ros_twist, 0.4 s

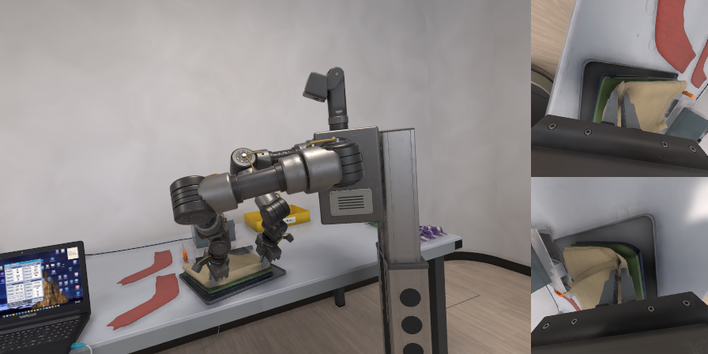R 377 -106 58, 36 -39 -85, -58 62 -53, 7. L 539 43 61, 37 -39 -85, 58 -61 53, 7. Base. Camera 121 1061 545, 17 -98 -12, -98 -16 -11

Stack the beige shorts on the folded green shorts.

right_twist: {linear: {x: -0.005, y: 0.003, z: -0.003}, angular: {x: 0.00, y: 0.00, z: 0.00}}
right_gripper: {position: 0.006}
left_twist: {linear: {x: -0.005, y: 0.004, z: -0.004}, angular: {x: -0.01, y: -0.01, z: 0.00}}
left_gripper: {position: 0.006}
cmd_vel: {linear: {x: 0.000, y: 0.000}, angular: {z: 0.000}}
